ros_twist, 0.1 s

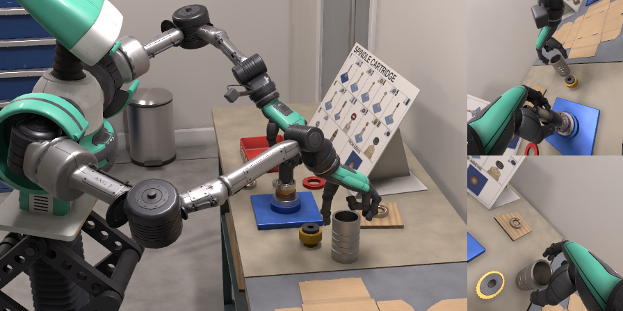R 648 -98 99, 0 0 -100, 92 39 0, 74, tips 15 2 124, 23 92 126, 6 92 126, -10 40 66, -21 40 59. L 511 87 137, 0 0 -100, -89 46 0, 26, tips 15 -26 124, 24 -67 125, 5 -66 125, -10 -41 58, -22 -41 52. Camera 600 -1528 875, -12 91 -41, 99 12 -2

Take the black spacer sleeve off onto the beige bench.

right_twist: {linear: {x: -0.031, y: 0.019, z: 0.119}, angular: {x: 0.00, y: 0.00, z: 0.00}}
right_gripper: {position: 0.074}
right_thumb: {thumb_x: 0.000, thumb_y: 0.000, thumb_z: 0.000}
right_index: {index_x: 0.000, index_y: 0.000, index_z: 0.000}
right_middle: {middle_x: 0.000, middle_y: 0.000, middle_z: 0.000}
right_ring: {ring_x: 0.000, ring_y: 0.000, ring_z: 0.000}
right_little: {little_x: 0.000, little_y: 0.000, little_z: 0.000}
left_twist: {linear: {x: 0.006, y: 0.003, z: 0.203}, angular: {x: 0.00, y: 0.00, z: 0.00}}
left_gripper: {position: 0.011}
left_thumb: {thumb_x: 0.000, thumb_y: 0.000, thumb_z: 0.000}
left_index: {index_x: 0.000, index_y: 0.000, index_z: 0.000}
left_middle: {middle_x: 0.000, middle_y: 0.000, middle_z: 0.000}
left_ring: {ring_x: 0.000, ring_y: 0.000, ring_z: 0.000}
left_little: {little_x: 0.000, little_y: 0.000, little_z: 0.000}
